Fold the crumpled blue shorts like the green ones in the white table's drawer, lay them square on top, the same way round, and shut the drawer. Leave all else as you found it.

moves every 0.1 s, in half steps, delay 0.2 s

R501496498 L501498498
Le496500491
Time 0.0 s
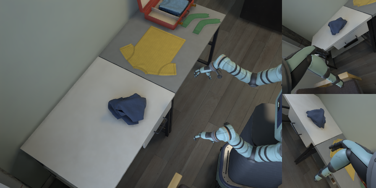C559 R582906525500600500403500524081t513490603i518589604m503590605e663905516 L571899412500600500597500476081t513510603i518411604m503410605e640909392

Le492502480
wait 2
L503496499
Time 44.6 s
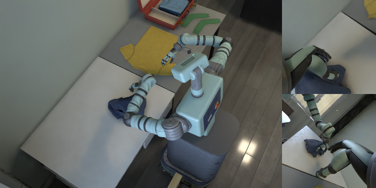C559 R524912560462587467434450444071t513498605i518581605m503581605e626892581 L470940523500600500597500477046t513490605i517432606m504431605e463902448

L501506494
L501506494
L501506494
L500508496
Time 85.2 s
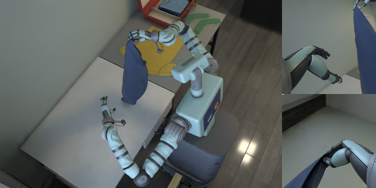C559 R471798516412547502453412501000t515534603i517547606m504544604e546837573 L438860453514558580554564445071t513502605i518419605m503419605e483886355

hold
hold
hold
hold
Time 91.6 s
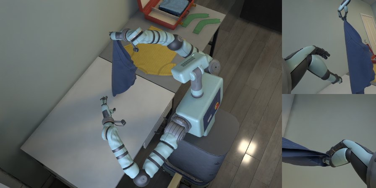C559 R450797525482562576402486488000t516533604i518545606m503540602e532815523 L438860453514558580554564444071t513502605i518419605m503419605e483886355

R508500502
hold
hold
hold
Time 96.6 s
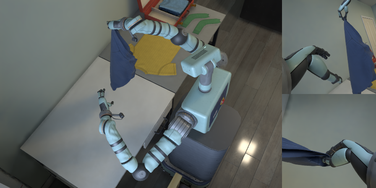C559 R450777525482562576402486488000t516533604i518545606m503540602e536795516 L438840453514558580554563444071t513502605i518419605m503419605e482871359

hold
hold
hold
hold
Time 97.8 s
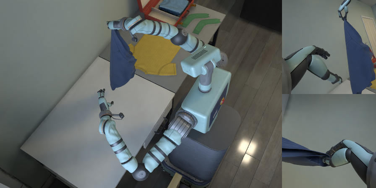C559 R450777525482562576402486488000t516533604i518545606m503540602e536795515 L438840453514558580554564444071t513502605i518419605m503419605e482871359

hold
hold
hold
hold
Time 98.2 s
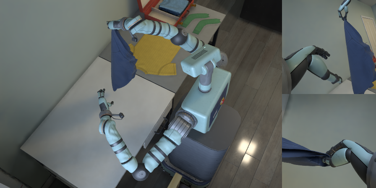C559 R450777525482562576402486488000t516533604i518545606m503540602e536795515 L438840453514558580554564444071t513502605i518419605m503419605e482871359

hold
hold
hold
hold
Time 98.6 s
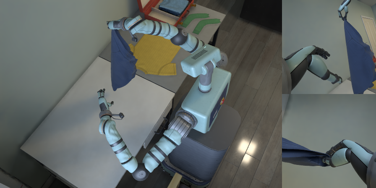C559 R450777525482562576402486488000t516533604i518545606m503540602e536795515 L438840453514558580554564444071t513502605i518419605m503419605e482871359

hold
hold
hold
R509496496498498504500 L500500491498500504500t500498500i500502500m500502500
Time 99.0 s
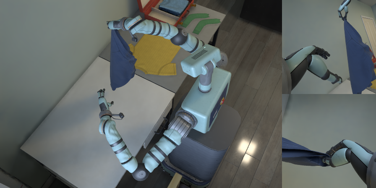C559 R450777525482562576402486488000t516533604i518545606m503540602e536795515 L438840453514558580554564444071t513502605i518419605m503419605e482871359

R511496488495496509500 L498504478495500509500t500495500i500504500m500505500
R515496481492494516500 L493508467492502514500i500504500
R518496475490492519500 L489512458491502518500t500496500i500504500m500505500
R520494472490492519500 L486512454491502520500t500496500i500504500m500505500
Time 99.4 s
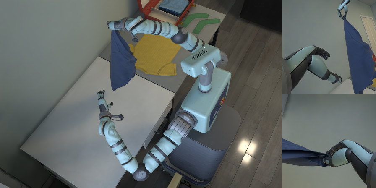C559 R451777523477563574403481486000t516533604i518545606m503540602e537795522 L437841450512561579551565443064t513499605i518422605m504422605e483873358

R520496470487492520500 L486512454491502520500t500496500i500504500
R521496466487492520500i497475487 L487514457490502519500t500492500i500505500
R519496465489492521500 L488514459490502519500t500499500i500501500
R519496465489492521500 L491512461490502522500t500494500i500504500m500503500
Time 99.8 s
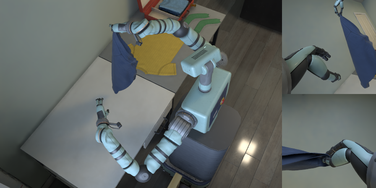C559 R453777517465564568407467483000t515533604i518545606m503540602e539795530 L433845440504566575541567439056t513495605i518426605m504427605e485876358

R521496466489490521500m501495497 L493510462490502522500t500502500i500499500m499500500
R521496466489490521500 L493510467490502519500i500499500m500499500
R520498463489492521500 L495512470490502519500m500499500
R521496461487492520500 L496512473490502519500
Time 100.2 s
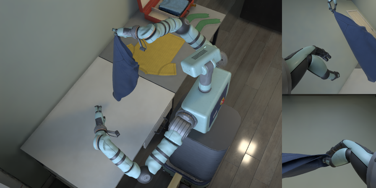C559 R456777507448562559417449480000t515533604i518545606m503540602e541796537 L429849430493571570528568433050t513491605i518429605m503429605e487879357

R522496459488492518500 L496510473491502518500
R521498457484492517500 L498510474493502510500
R523498453482492513500 L497512476495504502500
R524498451482492513500 L496512478496504500500
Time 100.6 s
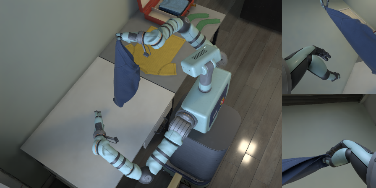C559 R460777498436558550427435481000t515533604i518545606m504540602e542796539 L427852424485575565518567427053t513493605i518428605m503428605e488880357

R522498450482492513500 L498510478496504500500
R522498450483492511500 L498508478496502500500
R524498451483494511500 L499508481496502500500
R524500451484494512500 L500508484494504499500
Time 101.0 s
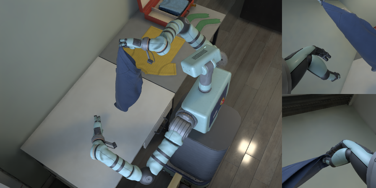C559 R463777487427557537435426487000t515533604i518545606m504540602e541796536 L426856419487577563515564425053t513493605i518428605m503428605e489879356

R524500451484492512500e497494480 L500506484
R524500451483492511500 L500506487496502500500
R524500451484494509500 L502508488496502500500
R521500452485494510500 L503506490496502500500
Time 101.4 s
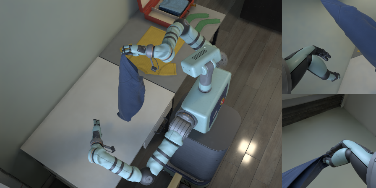C559 R467778475420555526442419493000t515533604i518545606m504540602e540795532 L425858414488579561514562423053t513493605i518428605m503428605e489878355

R522500450485494510500 L503506490496504500500
R524502451485494510500 L504506493496504498500
R521502452485494510500 L505504496496502498500
R518500462488496510500 L505502498496502500500
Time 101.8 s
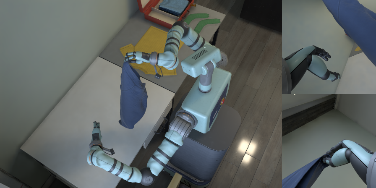C559 R471779464416551516448414500000t515533604i518545606m504540602e538795526 L425861412490581558513559420053t513493605i518428605m503428605e489877355

R516498474492496507500 L505500498
R511498488 L504498500
hold
hold
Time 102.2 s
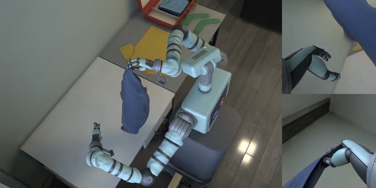C559 R474780456412547510453412505000t515533604i518545606m504540602e537795523 L425862411491582557512557419053t513493605i518428605m503428605e489877354

R504496502
hold
hold
hold
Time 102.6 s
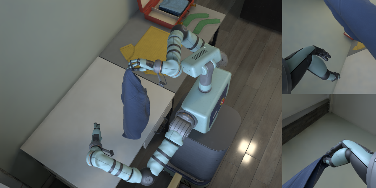C559 R473780456412547510453412505000t515533604i518545606m504540602e537795523 L425862411491582557512557419053t513493605i518428605m503428605e489877354

R504500502 L504500502
R503506504e499508497 L504508502e496512503
R504510502e497514496 L504510502e497516501
R506504501 L503504499e497510501
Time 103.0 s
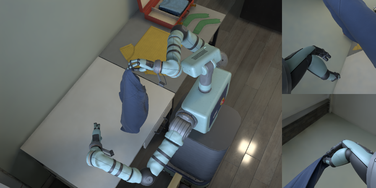C559 R473780456412547510453412505000t515533604i518545606m504540602e537796523 L425862411491582557512557419053t513493605i518428605m503428605e489878355

R507496499
hold
L506496501
hold
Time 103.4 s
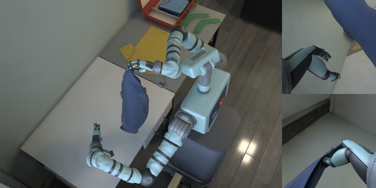C559 R473782456412547510453412505000t515533604i518545606m504540602e537797523 L425864411491582557512557419053t513493605i518428605m503428605e489879355

hold
hold
hold
hold
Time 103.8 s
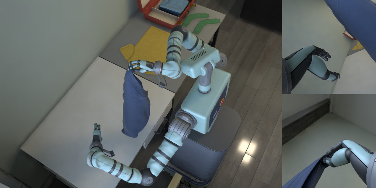C559 R474782456412547510453412505000t515533604i518545606m504540602e537797523 L425864411491582557512557419053t513493605i518428605m503428605e489879355

hold
hold
hold
hold
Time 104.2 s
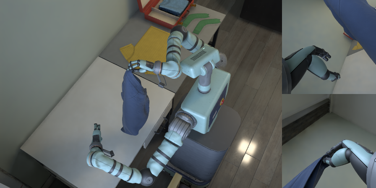C559 R473782456412547510453412505000t515533604i518545606m504540602e537797523 L425864411491582557512557419053t513493605i518428605m503428605e489879355

hold
hold
hold
hold
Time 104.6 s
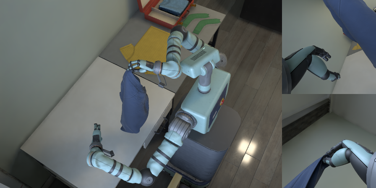C559 R473782456412547510453412505000t515533604i518545606m504540602e537797523 L425864411491582557512557419053t513493605i518428605m503428605e489879355

hold
hold
hold
hold
